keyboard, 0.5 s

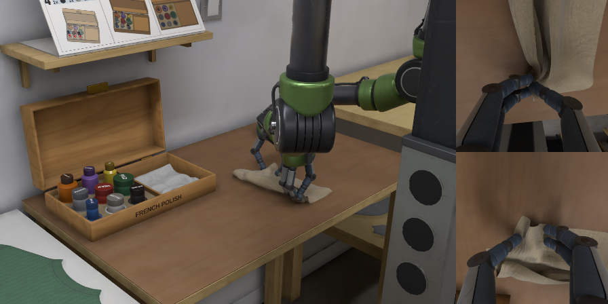R 130 691 1528, 1 100 -1, 87 -1 -50, 34, tips 0 -25 144, 12 26 146, -12 26 146. L 189 685 1353, 4 100 3, 83 -5 56, 0, tips 0 4 142, 12 -7 144, -12 -5 144. Base. Camera 1527, 0 39 92, 100 -1 0

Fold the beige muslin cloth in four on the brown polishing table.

R> z3 thumb 0 7 -1 index 0 -5 -1 middle 0 -4 -1
